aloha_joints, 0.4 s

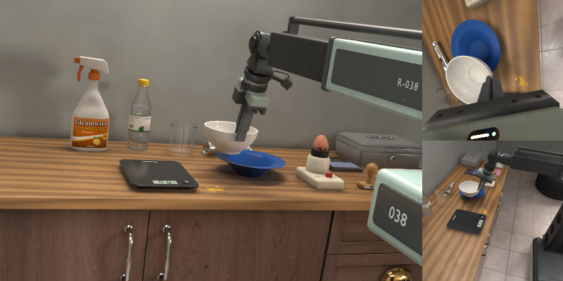R joints 90 250 0 -72 -90, 53 -851 130, 1 -32 -95, -1 95 -32, 4. Torso joints 744. Camera 606 487 439, -33 -92 -22, -94 30 12
[1.569, 0.250, 0.007, -1.249, -1.577, 0.04, 0.744]

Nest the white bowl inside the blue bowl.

[1.655, 0.262, 0.031, -1.241, -1.665, 0.00, 0.744]
